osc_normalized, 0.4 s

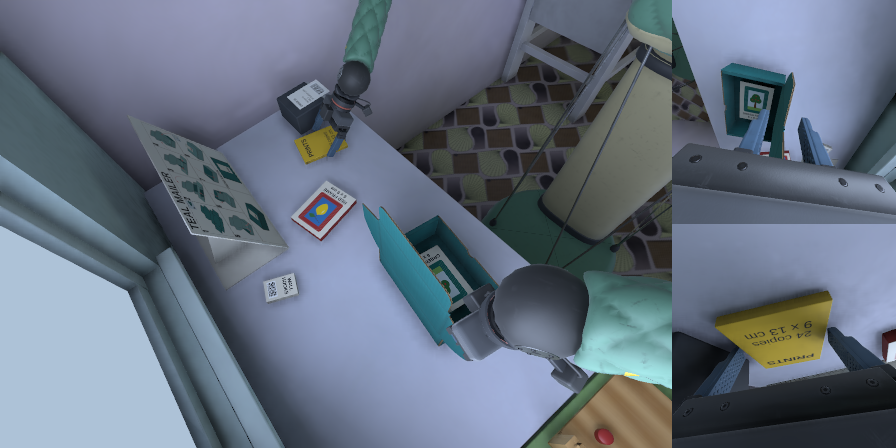R 639 -581 18, 55 -13 -83, 24 97 0, 110. L 802 90 269, -2 -18 -98, 99 -15 1, 40. Base. Camera 988 109 839, -21 -45 -87, -79 60 -12

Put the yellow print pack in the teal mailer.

[0.005, 0.000, 0.012, 0.000, 0.000, 0.000, -0.75, 0.000, 0.000, 0.000, 0.000, 0.000, 0.000, 0.27, 0.000, 0.000, 0.000]
